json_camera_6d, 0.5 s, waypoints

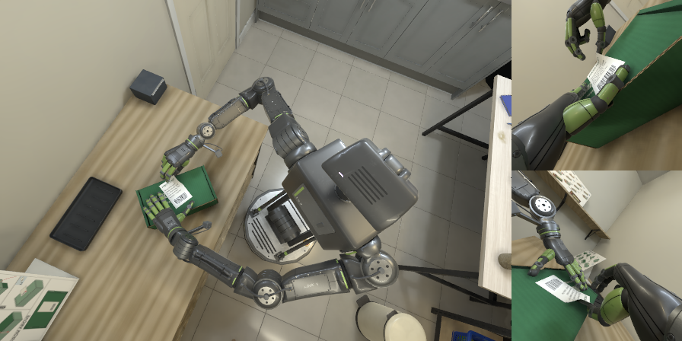R -330 22 923, -53 71 46, -41 27 -87, 30, tips 14 26 124, 24 71 125, 6 71 126, -10 40 67, -21 39 60. L -352 193 945, -44 22 87, 48 88 2, 79, tips 114 -58 46, 29 -149 90, 3 -154 101, -18 -145 97, -40 -123 85. Base. Camera 1885, 9 -32 -94
{"right": {"position": [-0.330, 0.022, 0.923], "rotation": [0.744, 0.653, -0.145, -0.406, 0.268, -0.874], "gripper": 0.030, "thumb": [0.014, 0.026, 0.124], "index": [0.024, 0.071, 0.125], "middle": [0.006, 0.071, 0.126], "ring": [-0.010, 0.040, 0.067], "little": [-0.021, 0.039, 0.060]}, "left": {"position": [-0.352, 0.193, 0.945], "rotation": [0.758, -0.428, 0.493, 0.483, 0.876, 0.017], "gripper": 0.079, "thumb": [0.114, -0.058, 0.046], "index": [0.029, -0.149, 0.090], "middle": [0.003, -0.154, 0.101], "ring": [-0.018, -0.145, 0.097], "little": [-0.040, -0.123, 0.085]}, "base": [0.000, 0.000, 0.000]}

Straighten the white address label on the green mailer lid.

{"right": {"position": [-0.326, 0.034, 0.921], "rotation": [0.662, 0.727, -0.182, -0.466, 0.209, -0.860], "gripper": 0.035, "thumb": [0.022, 0.021, 0.124], "index": [0.024, 0.072, 0.126], "middle": [0.006, 0.071, 0.126], "ring": [-0.010, 0.040, 0.066], "little": [-0.021, 0.039, 0.060]}, "left": {"position": [-0.354, 0.199, 0.955], "rotation": [0.750, -0.412, 0.517, 0.486, 0.874, -0.008], "gripper": 0.083, "thumb": [0.114, -0.050, 0.057], "index": [0.030, -0.151, 0.086], "middle": [0.005, -0.147, 0.108], "ring": [-0.018, -0.144, 0.098], "little": [-0.040, -0.123, 0.085]}, "base": [0.000, 0.000, 0.000]}
